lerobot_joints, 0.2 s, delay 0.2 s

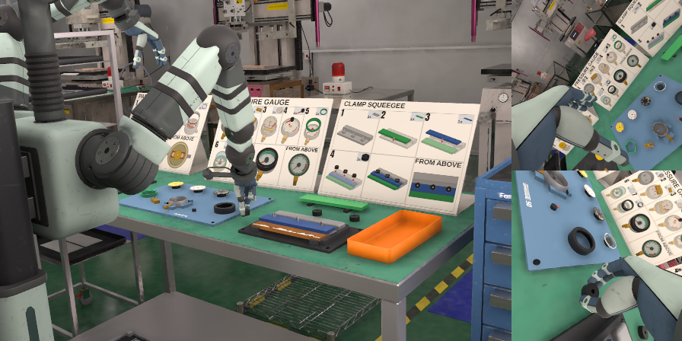R joints 141 16 9 121 -6 8 -40, 481 -143 835, -1 0 -100, 83 56 -1, 19, tips 14 24 104, 19 55 105, 6 56 105, -8 36 47. L joints 170 17 56 85 75 -42 -28, 442 123 1218, 0 0 -100, -100 0 0, 81, tips 13 10 103, 18 -89 104, 3 -89 105, -11 -90 102. Torso joints 626. Base. Camera -610 -1126 1298, 74 63 -24, 64 -77 -6
{"right_j1.pos": 141.0, "right_j2.pos": 15.6, "right_j3.pos": 8.7, "right_j4.pos": 121.0, "right_j5.pos": -6.1, "right_j6.pos": 7.9, "right_j7.pos": -40.5, "right_grip.pos": 23, "right_thumb_x.pos": 13.8, "right_thumb_y.pos": 24.3, "right_thumb_z.pos": 104.2, "right_index_x.pos": 19.2, "right_index_y.pos": 54.7, "right_index_z.pos": 104.9, "right_middle_x.pos": 5.9, "right_middle_y.pos": 56.3, "right_middle_z.pos": 105.2, "right_ring_x.pos": -8.1, "right_ring_y.pos": 35.7, "right_ring_z.pos": 47.0, "left_j1.pos": 169.5, "left_j2.pos": 16.7, "left_j3.pos": 56.1, "left_j4.pos": 85.5, "left_j5.pos": 74.6, "left_j6.pos": -41.7, "left_j7.pos": -27.8, "left_grip.pos": 100, "left_thumb_x.pos": 12.6, "left_thumb_y.pos": 10.3, "left_thumb_z.pos": 103.3, "left_index_x.pos": 17.7, "left_index_y.pos": -89.0, "left_index_z.pos": 104.3, "left_middle_x.pos": 3.4, "left_middle_y.pos": -89.5, "left_middle_z.pos": 105.3, "left_ring_x.pos": -10.6, "left_ring_y.pos": -90.1, "left_ring_z.pos": 102.1, "t1.pos": 626.1, "forward.pos": 0.0, "left.pos": 0.0, "turn_left.pos": 0.0}

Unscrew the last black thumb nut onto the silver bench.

{"right_j1.pos": 137.8, "right_j2.pos": 3.6, "right_j3.pos": 17.9, "right_j4.pos": 124.3, "right_j5.pos": 19.1, "right_j6.pos": 22.1, "right_j7.pos": 6.6, "right_grip.pos": 5, "right_thumb_x.pos": 14.6, "right_thumb_y.pos": 39.3, "right_thumb_z.pos": 99.2, "right_index_x.pos": 18.2, "right_index_y.pos": 49.1, "right_index_z.pos": 103.5, "right_middle_x.pos": 5.2, "right_middle_y.pos": 47.2, "right_middle_z.pos": 101.9, "right_ring_x.pos": -8.1, "right_ring_y.pos": 35.7, "right_ring_z.pos": 47.0, "left_j1.pos": 169.6, "left_j2.pos": 16.5, "left_j3.pos": 56.2, "left_j4.pos": 85.4, "left_j5.pos": 74.7, "left_j6.pos": -41.7, "left_j7.pos": -27.8, "left_grip.pos": 100, "left_thumb_x.pos": 12.6, "left_thumb_y.pos": 10.3, "left_thumb_z.pos": 103.3, "left_index_x.pos": 17.7, "left_index_y.pos": -89.0, "left_index_z.pos": 104.3, "left_middle_x.pos": 3.4, "left_middle_y.pos": -89.5, "left_middle_z.pos": 105.3, "left_ring_x.pos": -10.6, "left_ring_y.pos": -90.1, "left_ring_z.pos": 102.1, "t1.pos": 626.0, "forward.pos": 0.0, "left.pos": 0.0, "turn_left.pos": 0.0}
